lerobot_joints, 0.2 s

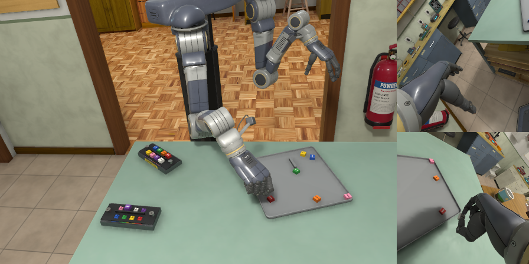R joints 44 31 -11 88 23 -85 -25, 509 -435 65, 0 0 -100, 100 -6 0, 5, tips 18 32 107, 18 59 108, 7 45 63, -10 42 56, -22 42 51. L joints -23 12 26 138 -3 -111 -6, 370 200 138, 0 0 -100, -100 0 0, 96, tips 15 12 123, 21 -106 124, 4 -106 125, -13 -107 122, -28 -104 102. Torso joints 558. Base. Camera 940 -1014 775, -62 56 -55, 72 68 -12
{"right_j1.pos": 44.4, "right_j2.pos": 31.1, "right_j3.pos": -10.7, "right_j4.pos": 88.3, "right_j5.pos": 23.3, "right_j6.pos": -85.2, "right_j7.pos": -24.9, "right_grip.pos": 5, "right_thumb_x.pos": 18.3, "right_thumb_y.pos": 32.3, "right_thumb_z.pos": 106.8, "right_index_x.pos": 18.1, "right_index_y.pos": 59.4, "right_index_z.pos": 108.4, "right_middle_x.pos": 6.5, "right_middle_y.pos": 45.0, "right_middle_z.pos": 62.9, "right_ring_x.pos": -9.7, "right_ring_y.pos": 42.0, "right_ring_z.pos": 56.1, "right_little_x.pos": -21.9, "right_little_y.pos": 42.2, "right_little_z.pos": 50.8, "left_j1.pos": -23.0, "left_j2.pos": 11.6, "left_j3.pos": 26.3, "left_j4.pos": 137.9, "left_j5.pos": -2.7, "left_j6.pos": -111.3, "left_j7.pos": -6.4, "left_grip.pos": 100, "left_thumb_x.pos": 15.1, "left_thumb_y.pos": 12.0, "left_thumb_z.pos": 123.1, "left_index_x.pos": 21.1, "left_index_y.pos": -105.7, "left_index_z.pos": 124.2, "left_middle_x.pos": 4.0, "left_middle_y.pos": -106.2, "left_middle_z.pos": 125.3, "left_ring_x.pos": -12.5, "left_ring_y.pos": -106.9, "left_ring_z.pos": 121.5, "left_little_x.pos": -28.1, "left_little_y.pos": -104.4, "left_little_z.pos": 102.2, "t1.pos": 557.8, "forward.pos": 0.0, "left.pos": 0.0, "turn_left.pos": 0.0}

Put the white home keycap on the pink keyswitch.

{"right_j1.pos": 49.8, "right_j2.pos": 27.6, "right_j3.pos": -7.7, "right_j4.pos": 93.2, "right_j5.pos": 21.1, "right_j6.pos": -87.3, "right_j7.pos": -25.1, "right_grip.pos": 0, "right_thumb_x.pos": 18.1, "right_thumb_y.pos": 38.0, "right_thumb_z.pos": 104.1, "right_index_x.pos": 19.1, "right_index_y.pos": 52.5, "right_index_z.pos": 105.0, "right_middle_x.pos": 6.6, "right_middle_y.pos": 45.1, "right_middle_z.pos": 62.8, "right_ring_x.pos": -9.8, "right_ring_y.pos": 42.2, "right_ring_z.pos": 56.0, "right_little_x.pos": -21.6, "right_little_y.pos": 42.2, "right_little_z.pos": 50.6, "left_j1.pos": -23.0, "left_j2.pos": 11.6, "left_j3.pos": 26.3, "left_j4.pos": 137.9, "left_j5.pos": -2.7, "left_j6.pos": -111.3, "left_j7.pos": -6.4, "left_grip.pos": 100, "left_thumb_x.pos": 15.1, "left_thumb_y.pos": 12.0, "left_thumb_z.pos": 123.1, "left_index_x.pos": 21.1, "left_index_y.pos": -105.7, "left_index_z.pos": 124.2, "left_middle_x.pos": 4.0, "left_middle_y.pos": -106.2, "left_middle_z.pos": 125.3, "left_ring_x.pos": -12.5, "left_ring_y.pos": -106.9, "left_ring_z.pos": 121.5, "left_little_x.pos": -28.1, "left_little_y.pos": -104.4, "left_little_z.pos": 102.2, "t1.pos": 557.8, "forward.pos": 0.0, "left.pos": 0.1, "turn_left.pos": 0.0}
